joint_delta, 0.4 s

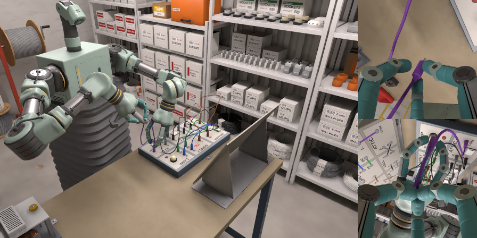R joints 80 49 -63 131 -126 87 92, 462 -97 307, 38 52 -76, -81 59 0, 0, tips 0 -8 134, 7 4 133, -6 4 134. L joints 71 12 -64 89 -129 109 107, 478 -67 186, -16 -41 -90, 29 85 -44, 20, tips 0 17 147, 16 -9 147, -16 -9 147. Torso joints 449. Base. Camera 1012 -833 841, -41 76 -50, 88 47 -1

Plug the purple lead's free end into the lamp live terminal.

Rt500506496i491495493m510494493 L500500500500500500500480t500494500i494504500m506504500 B500500500
